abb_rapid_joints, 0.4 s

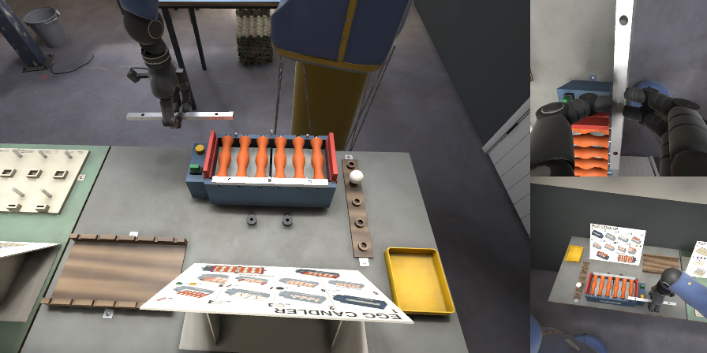R joints 119 59 -118 134 -78 9 -35, 544 -322 996, -1 1 -100, -95 -30 0, 12, tips 0 -18 158, 15 16 160, -15 17 159. Torso joints 692. Base. Camera 1013 112 1570, -52 -20 -83, -34 94 -2
MoveAbsJ [119.4,58.9,-118.0,134.4,-77.6,9.3,-34.7], vmax, fine, tool0;
g_MoveTo 12.3;
Set_thumb [0.0,-18.3,157.6];
Set_index [15.2,16.4,159.8];
Set_middle [-15.2,16.6,159.3];
Set_torso [691.9];
Set_base [0.0,0.0,0.0];

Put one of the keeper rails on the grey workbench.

MoveAbsJ [118.0,65.6,-121.4,127.9,-79.0,5.3,-47.8], vmax, fine, tool0;
g_MoveTo 0.0;
Set_thumb [0.0,-7.9,152.3];
Set_index [15.2,6.7,155.4];
Set_middle [-15.2,7.7,155.2];
